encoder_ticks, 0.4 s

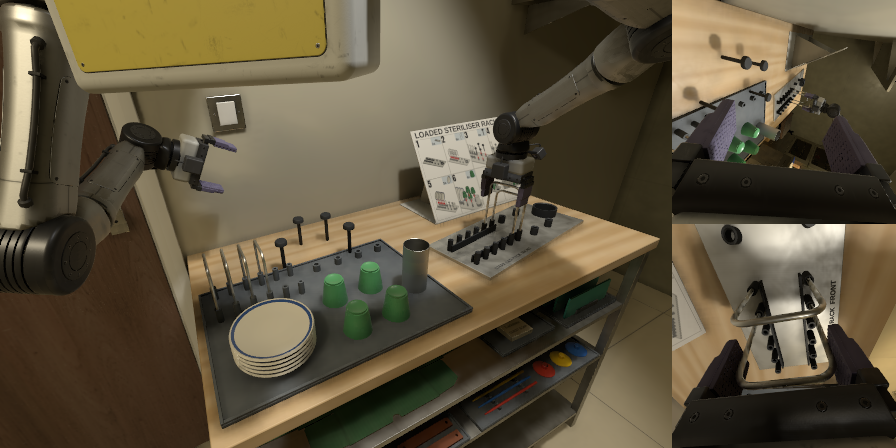R joints 65 56 -104 83 77 -54 -106, 488 -414 140, 1 -1 -100, -66 -75 0, 85. L joints -33 0 25 136 69 -73 21, 277 248 266, 65 -61 -45, 24 -39 89, 94. Torso joints 578. Base. Camera -374 -212 474, 86 25 -45, 25 -97 -6
2786,2684,866,2990,2926,1434,846,85,1672,2047,2337,3599,2833,1223,2287,94,578,0,0,2048

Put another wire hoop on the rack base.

2774,2673,866,2974,2925,1446,842,75,1673,2047,2337,3599,2833,1223,2288,94,578,0,0,2048
